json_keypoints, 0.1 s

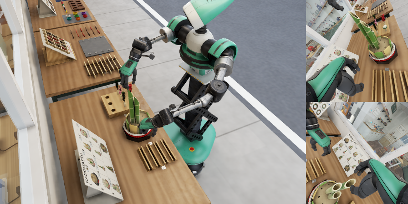R 594 63 402, 2 2 -100, 96 29 3, 38, tips 15 20 124, 23 73 126, 7 72 125, -10 40 66, -21 39 59. L 630 296 241, 2 -1 -100, -41 91 -2, 37, tips 15 -21 124, 24 -73 125, 7 -72 125, -10 -40 66, -21 -39 60. Base. Camera 1095 1007 1241, -42 -61 -67, -82 57 0
{"right": {"points": [590.6, 60.8, 522.1, 566.1, 54.9, 401.3, 621.2, 71.3, 403.0], "thumb": [14.9, 20.0, 124.3], "index": [23.5, 73.5, 126.0], "middle": [6.6, 71.6, 124.9], "ring": [-9.7, 39.9, 65.8], "little": [-21.3, 38.9, 59.4]}, "left": {"points": [628.5, 297.3, 360.9, 618.8, 321.3, 240.3, 642.1, 269.8, 241.5], "thumb": [15.5, -20.9, 124.2], "index": [24.0, -72.7, 125.1], "middle": [6.6, -72.2, 125.2], "ring": [-9.8, -40.3, 66.1], "little": [-20.9, -39.3, 59.8]}, "base": [0.0, 0.0, 0.000]}

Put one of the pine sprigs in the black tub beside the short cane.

{"right": {"points": [590.7, 61.0, 521.9, 557.0, 52.1, 400.9, 630.3, 74.1, 403.0], "thumb": [14.9, -4.0, 125.3], "index": [19.5, 99.5, 126.0], "middle": [5.6, 44.6, 93.9], "ring": [-9.7, 39.9, 66.0], "little": [-21.2, 39.0, 59.1]}, "left": {"points": [628.5, 297.2, 361.0, 618.7, 321.4, 240.4, 642.2, 269.6, 241.6], "index": [24.0, -71.9, 125.6], "ring": [-10.3, -40.0, 65.5], "little": [-20.7, -39.3, 60.0]}}
